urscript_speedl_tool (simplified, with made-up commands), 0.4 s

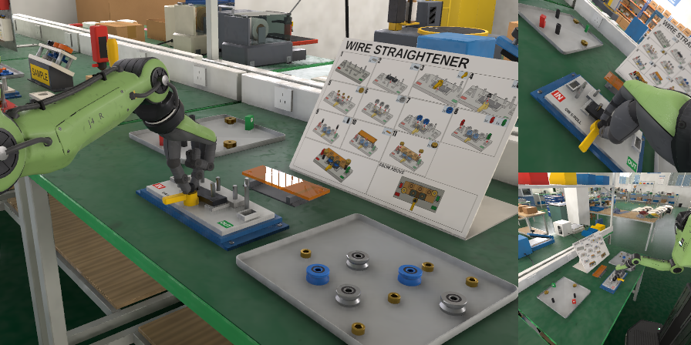R -117 363 909, 0 100 0, 63 -1 78, 2, tips 9 34 123, 16 58 125, 6 45 63, -10 43 56. Base. Camera 423, 0 35 94, 100 -1 0

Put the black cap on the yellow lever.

speedl(in_tool([-0.001, 0.000, -0.005, 0.01, 0.00, 0.01]), a=5)
rq_move(255)
set_thumb([0.002, 0.003, -0.001])
set_index([0.000, 0.000, 0.000])
set_middle([0.000, 0.000, 0.000])
set_ring([0.000, 0.000, 0.000])
set_base([0.001, 0.000, 0.002])
